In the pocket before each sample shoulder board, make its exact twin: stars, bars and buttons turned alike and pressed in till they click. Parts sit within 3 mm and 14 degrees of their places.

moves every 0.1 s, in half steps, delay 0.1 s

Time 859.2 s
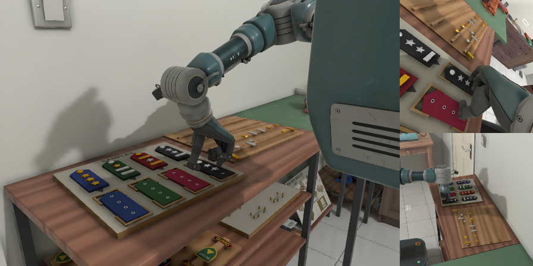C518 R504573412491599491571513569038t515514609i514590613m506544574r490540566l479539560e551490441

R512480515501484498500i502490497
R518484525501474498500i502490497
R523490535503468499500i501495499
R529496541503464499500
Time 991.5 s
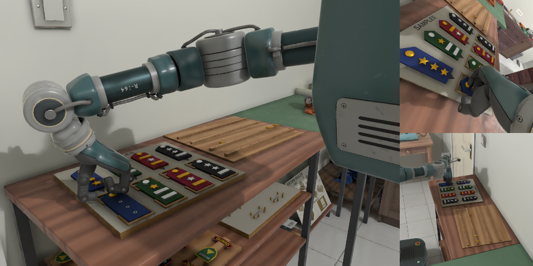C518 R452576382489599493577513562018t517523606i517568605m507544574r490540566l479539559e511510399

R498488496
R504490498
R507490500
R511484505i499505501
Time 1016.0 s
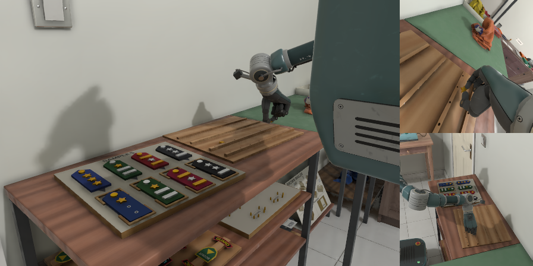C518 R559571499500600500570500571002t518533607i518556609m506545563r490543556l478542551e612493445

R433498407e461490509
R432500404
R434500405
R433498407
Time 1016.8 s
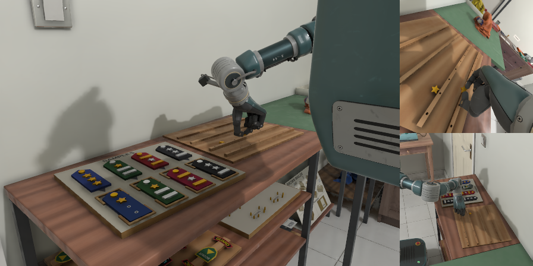C518 R531570461500600501570500571002t518533607i518556609m506545563r490543556l478542551e591492449

R433498407e416506495
R434500405e410490489
R434498405e399482480
R433498407e401476474
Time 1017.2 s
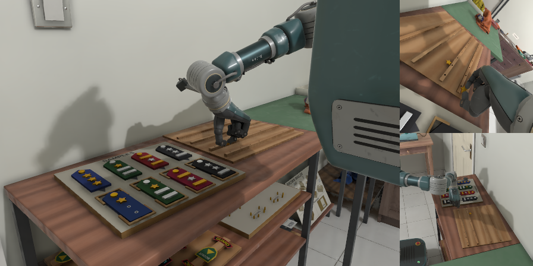C518 R517571442500600500570500571002t518533607i518556609m506545563r490543556l478542551e573492448

R432498409e399480466
R433500407e402492461
R433498407e403486452
R433500407e405488444
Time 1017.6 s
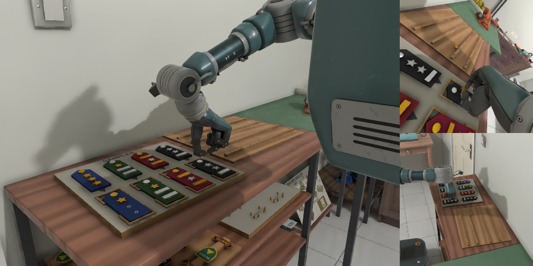C518 R501570420500600500570500571002t518533607i518556609m506545563r490543556l478542551e546488438

R433498407e416504446
R433498407e421516442
R433500407e426526441
R433506407500498500500e433550440
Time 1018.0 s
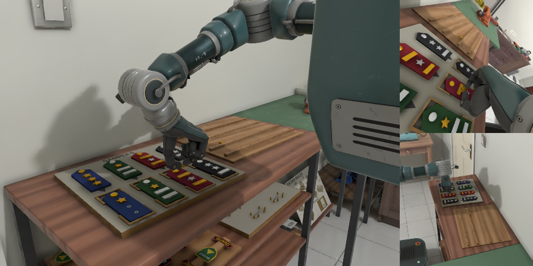C518 R487570401500600500570500571002t518533607i518556609m506545563r490543556l478542551e529490425

R433506407
R434510408
R439506416
R449508426e469584443
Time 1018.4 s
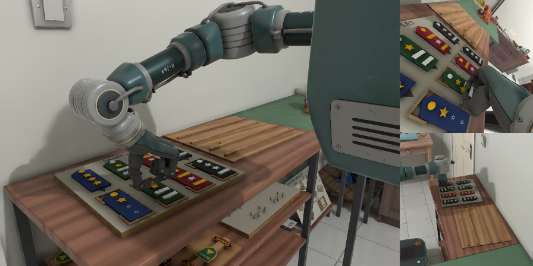C518 R475572385501600500570499572002t518533607i518556609m506545563r490543556l478542551e518497414

R463508446e483580459
R478510468
R486502484
hold
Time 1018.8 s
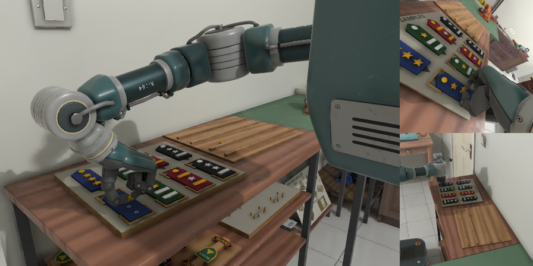C518 R467573375501600500570499572002t518533607i518556609m506545563r490543556l478542551e512508403

R501500498
hold
R503500499
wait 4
R503500502
hold
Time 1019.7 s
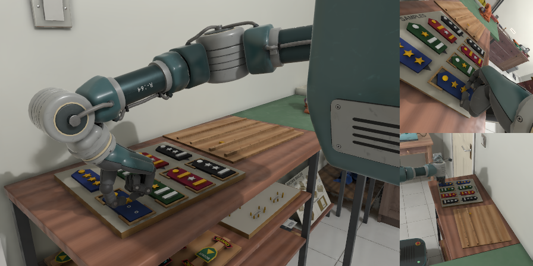C518 R467574374500600500570500572002t518533607i518556609m506545563r490543556l478542551e512508402

hold
hold
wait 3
R504504498
R506510499499502502500
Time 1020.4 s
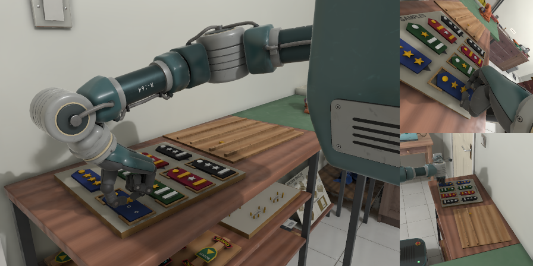C518 R467574375500600500570500572002t518533607i518556609m506545563r490543556l478542551e512508403

R506512499
R503510499
R501506498
hold
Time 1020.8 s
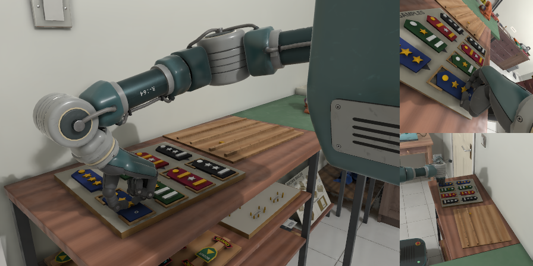C518 R468576375500600500570500571002t518533607i518556609m506545563r490543556l478542551e513509403

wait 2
R501500498t500503498i501496498
R501502498t499500500i500499500
Rt500499500i500501500
Rt500498500i500502500
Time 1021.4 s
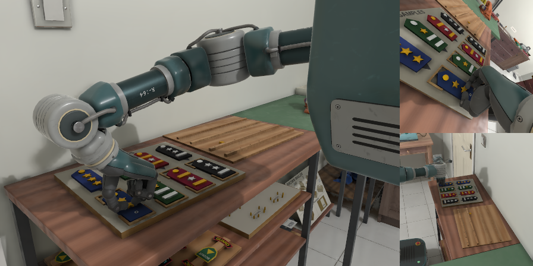C518 R468576375500600500570501571002t518533607i519556609m506545563r490543556l478542551e513510403

Rt500497500i499503500
Rt500496500i499504500m500500501
Rt499492500i499510499m500499505r500499502l500499501
Rt499492501i499511499m500500506r500498506l500498503
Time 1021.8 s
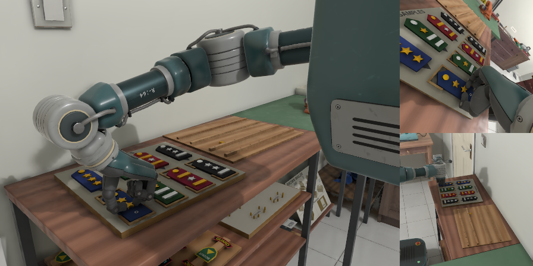C518 R468577374500600500570501571007t518530607i518559609m506545563r490543556l478542551e513510403

Rt499496499i499508499m500500506r500498504l501498506
Rm500500506r500498506l501499503
Rt500501499m500499505r500499505l501498503
R503498499r500499505l501498503
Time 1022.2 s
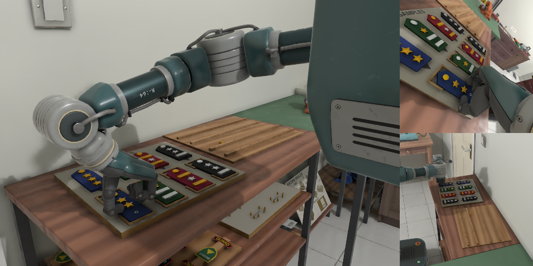C518 R468577374500600500570501571019t517523606i517569608m506544570r490541561l478540555e513510403

R503492499m500500502r500500502
R503486499r500500501
R491486492494500506500l500501501
R473490483485500517500
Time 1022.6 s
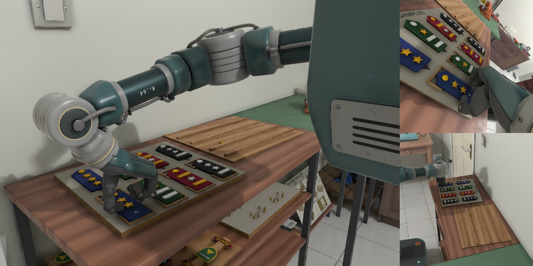C518 R468575374500600500570501571018t517524606i517570608m506544574r490540566l479538558e513509403

R469500481482500517500l500501501
R483514490489500510500
R496526495e502524497
R499534497e507536497
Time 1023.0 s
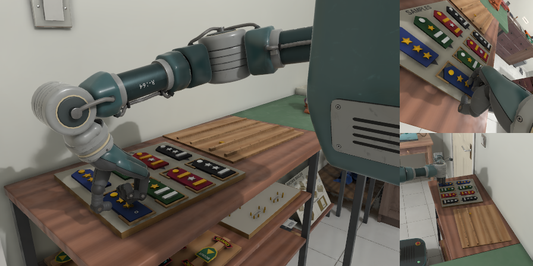C518 R463575371491599490570513571018t517524606i517570607m506544574r490540566l479539559e513509404

R498536496499500502500e508544495
Ri499502505e505532496
R496528495i499503507
Ri499504508
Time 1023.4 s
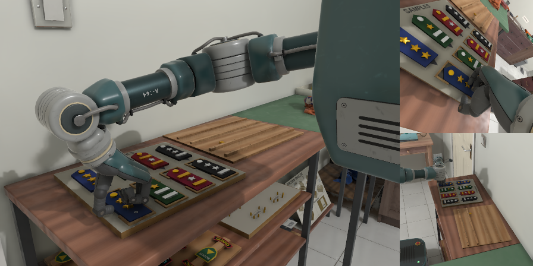C518 R463577372490599492570513570016t517524606i518567601m506544574r490540566l479539559e514514404

Ri498504509
R494516494t500499500i498506509
R494494494i498507510
R495484492i498507509
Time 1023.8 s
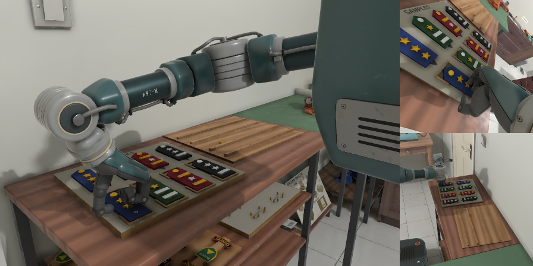C518 R463576372490599492570513571018t517523606i517569606m506544574r490540566l479539559e514513404

R500488496i498508507
R504490498
R506486501i499505503
R512482512i500503500
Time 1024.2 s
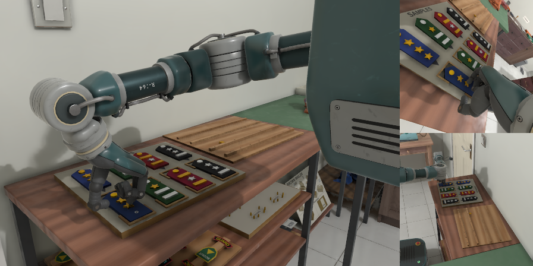C518 R462573371490599491569514571021t517523606i516575613m506544574r490540566l479539559e514512404

R520480529500500500500i501498497
R531484549501500498500i501496496
R541488570502502497500i501495496
R551492585502502497500
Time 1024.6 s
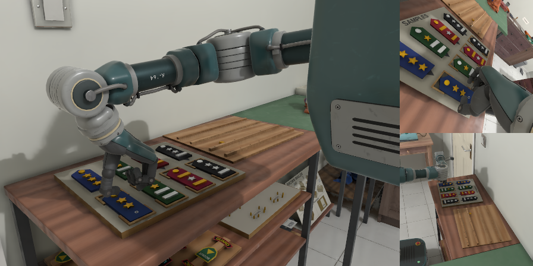C518 R467570379490599491570513571021t517523606i516574610m506544574r490540566l479539559e517510410

R556496593504502498500e553462570
R558500597504502498500e553434566
R558500597503502495500e551424558
R558498597503504495500e561448554
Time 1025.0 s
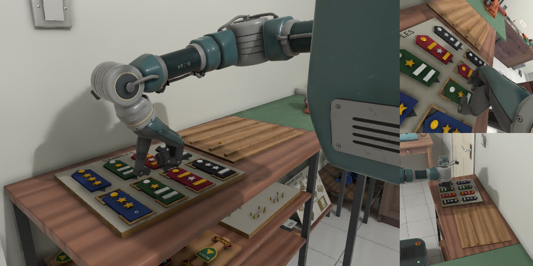C518 R478569399492599493571511570020t517523606i517571608m506544574r490540566l479539559e528502425

R556498596e562464548
R555500597504502498500e564458542
R556500596503502495500e564464537
R556496596503502495500
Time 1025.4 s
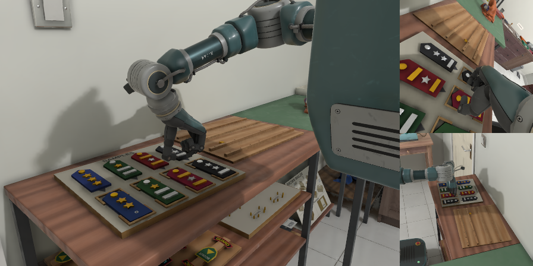C518 R490569420494600495572508569020t517523606i517571608m506544574r490540566l479539559e541492435

R556500596505502496500
R555502597504504498500
R553504596504504498500
R556506596504502498500
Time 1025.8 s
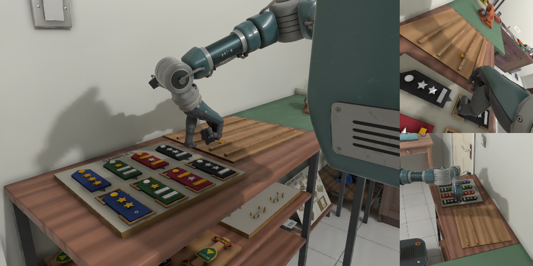C518 R502569440496600497574505567020t517523606i517571608m506544574r490540566l479539559e555489442

R556508596505502496500
R552510591
R547512580502502497500
R538512564502502497500
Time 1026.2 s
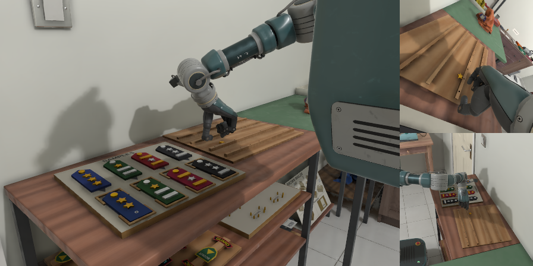C518 R513571461498600499575502566020t517523606i517571608m506544574r490540566l479539559e568489446

R527510545
R515508526503500499500
hold
hold
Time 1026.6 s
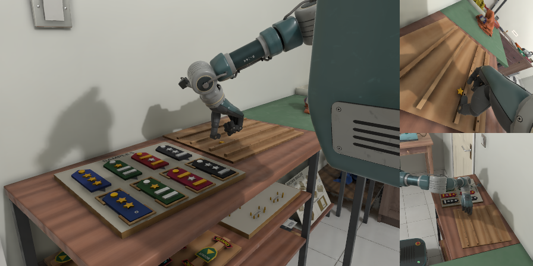C518 R518574470500600500575501566020t517523606i517571608m506544574r490540566l479539559e573490448

hold
hold
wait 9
R498498496
hold
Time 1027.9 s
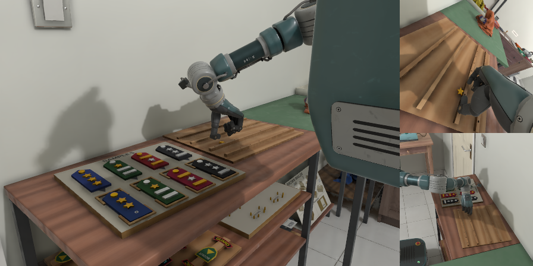C518 R518574469500600500575500566020t517523606i517571608m506544574r490540566l479539559e573490448

hold
hold
R502500497
hold
hold
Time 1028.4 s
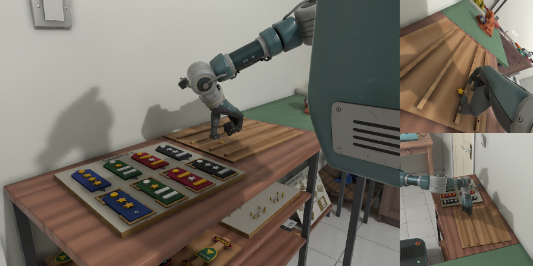C518 R518574469500600500575500566020t517523606i517571608m506544574r490540566l479539559e573490448

hold
R499502497
R499506497501498498500
R499512497
R499512497
R499508497
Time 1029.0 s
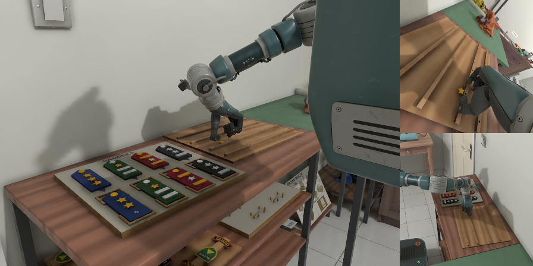C518 R518575469500600500575500566020t517523606i517571608m506544574r490540566l479539559e572491448

hold
hold
hold
R501504498t500503500i501494499
R501510498
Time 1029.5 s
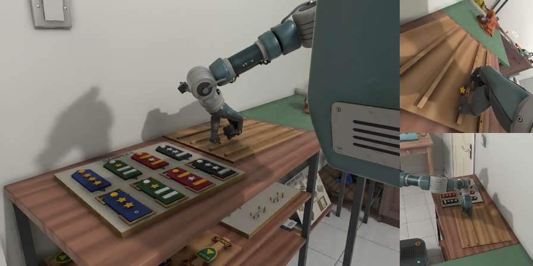C518 R518576469500600500575500566020t517523606i517571608m506544574r490540566l479539559e572492448

R501512498t500503500
R499506497t500503500i500495500
R499504497i500496501
Rt500503500i500496501
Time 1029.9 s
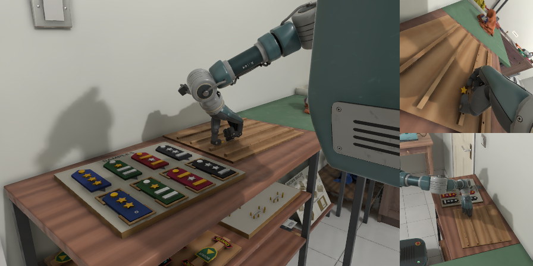C518 R518578469500600500575499566013t517527606i518565607m506544574r490540566l479539559e572492448

Rt500503500i500496501
Rt500504500i500495500
Ri501495500
Rt501504500i501495500
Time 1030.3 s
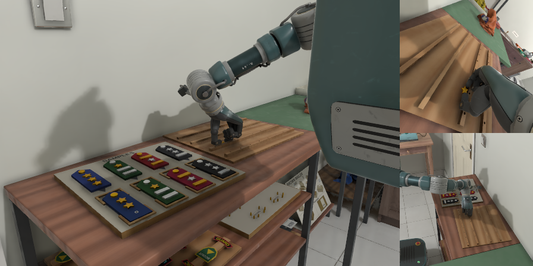C518 R518579470500600500575500566007t517530606i518560608m506544574r490540566l479539559e571493448

Ri501495500
Rt500503500i500495500
Rt500500499i500498499
Rt500503498i500497497m500500499r500500499l500500499
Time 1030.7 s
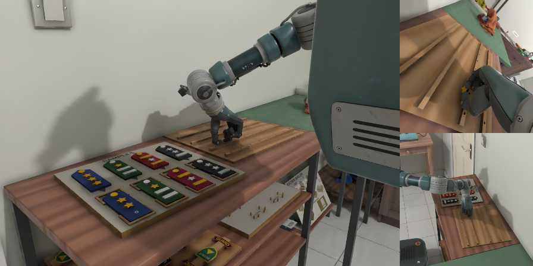C518 R518579469500600500575500566002t517533607i519556609m506544574r490540566l479539559e572493448

Rt501505497i501495496m500500497r500500497l500500497
R499494497t500506497i501494496l501500497
R499488497m500500497r500500497
R499480494m500500497r500500497l501501498
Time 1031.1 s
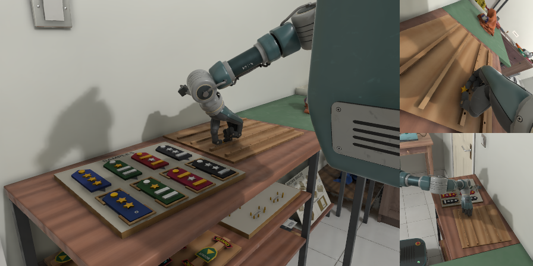C518 R518578469500600500575500566002t518533607i518556608m506544572r490540563l479539557e572493448

R496476491m500500497l501501498
R490472478m500500497r500500497l500500498
R481474458500498500500m500500497r500500497l500500498
R470478434
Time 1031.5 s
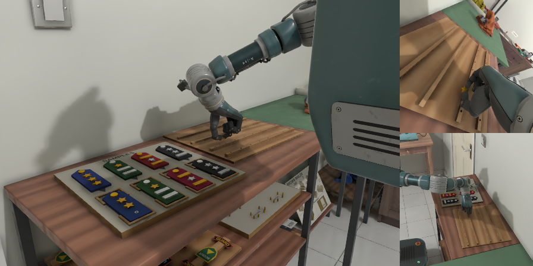C518 R517574468500600500575500566002t518533607i518556608m506544568r490540560l479540555e572490447

R464484417500498500500m500500497r500501498l500501498
R457490406
R456498400500498500500
R453500396m500501498r499501499l500501499
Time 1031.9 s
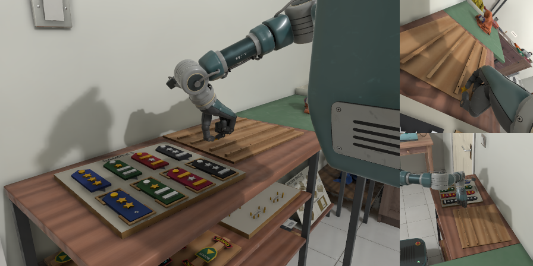C518 R510571452500600500574500567002t518533607i518556608m506544565r490541558l479541552e565489446

R453500396500498500500
R453498396e420490465
R454498399500498500500r500501499e421486461
R454498399500498500500e425498458
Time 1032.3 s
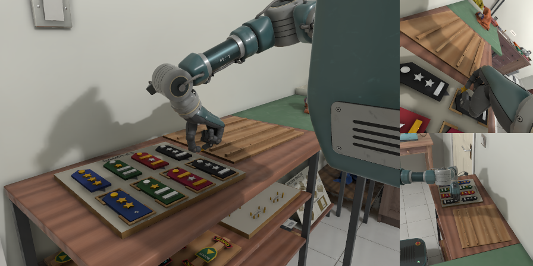C518 R500571431500600501573500568003t518533607i518556608m506545563r490541557l478542551e550490440

R455502397e430514457
R454500399498498499500e428512449
R453500396e432516446
R453500396499496502500e436522444
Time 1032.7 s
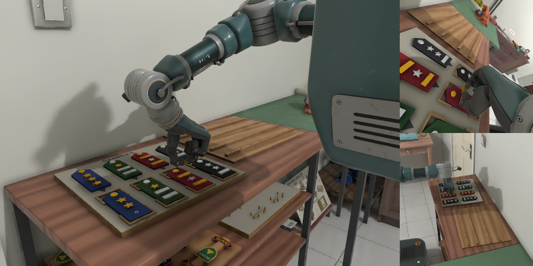C518 R491571410500600500572499569003t518533607i518556608m506545563r490542556l478542551e534491431

R455502397e440546444
R455506397500498500500e449576442
R453506401500498500500e451586435
R458508408e456558433
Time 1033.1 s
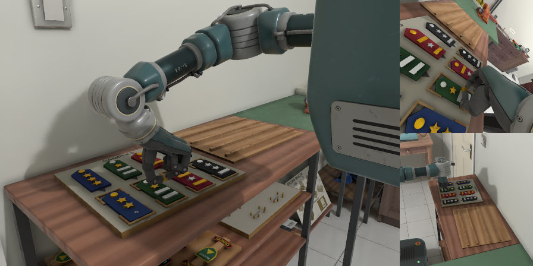C518 R481571389500600500571500571003t518533607i518556608m506545563r490542556l478542551e522500419

R465510420
R476508440
R485506460499498502500
R493504481
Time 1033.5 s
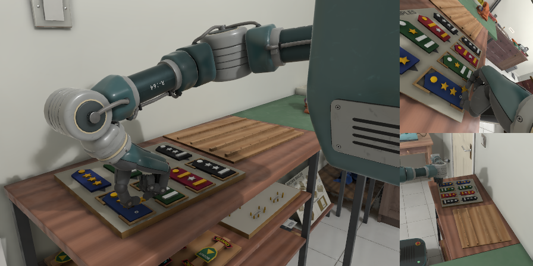C518 R473573372501600500570499571003t518533607i518556608m506545563r490542556l478542551e514508405

hold
hold
hold
hold
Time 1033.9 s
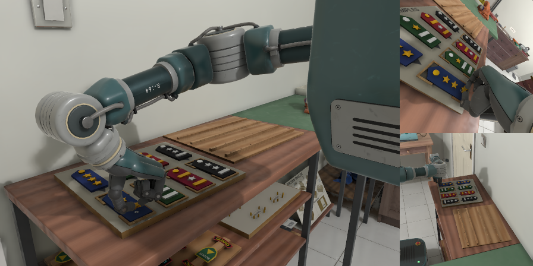C518 R472574370500600500570500572003t518533607i518556608m506545563r490542556l478542551e513509403

R501498498
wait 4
R503500499
R504500500
hold
hold
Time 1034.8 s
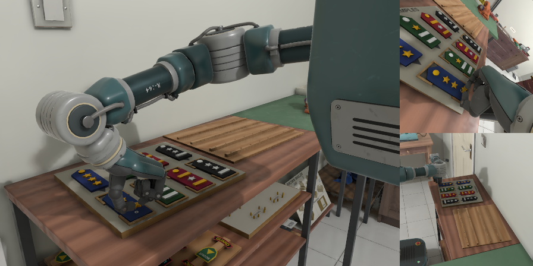C518 R472574370500600500570500572003t518533607i518556608m506545563r490542556l478542551e513508403

hold
R500500500
hold
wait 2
R501504498
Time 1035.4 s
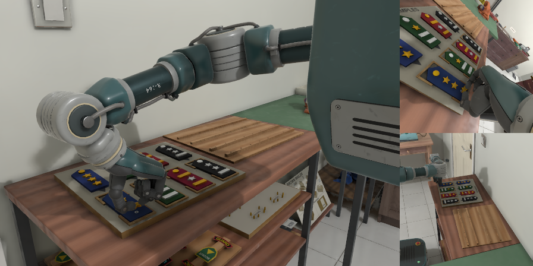C518 R472574370500600500570500572003t518533607i518556608m506545563r490542556l478542551e513509403

R501508498
R501512498
R502512501
hold
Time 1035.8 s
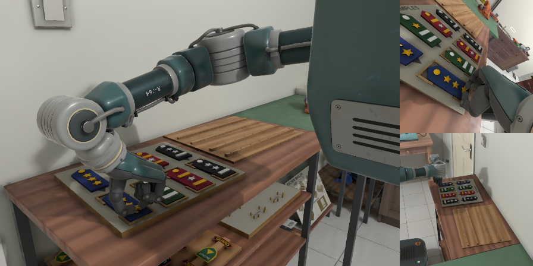C518 R472576370500600500570500572003t518533607i518556608m506545563r490542556l478542551e513509403

hold
R501500498
Ri501495497r500501499
Rt500503498i501497499
